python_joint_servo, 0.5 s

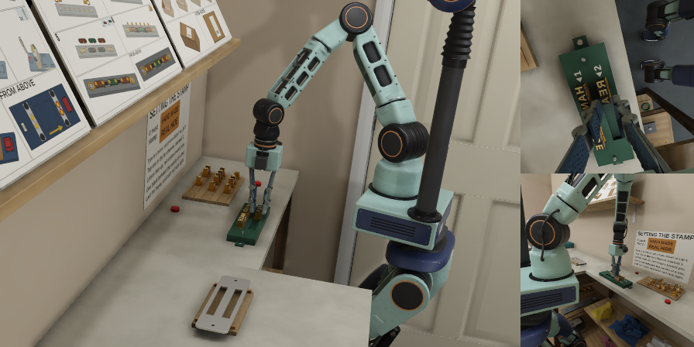R joints 26 34 53 126 -43 41 -45, 386 127 880, 0 0 -100, -98 -22 0, 21. Torso joints 346. Base. Camera -293 1864 1665, 34 -87 -35, -91 -40 10
arm.servo_j([0.449, 0.586, 0.934, 2.208, -0.756, 0.712, -0.777])
arm.gripper.move(0.021)
torso.move(0.346)
base.move(0.000, 0.000, 0.000)

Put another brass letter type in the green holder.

arm.servo_j([0.634, 0.591, 0.993, 2.054, -0.669, 0.861, -1.046])
arm.gripper.move(0.024)
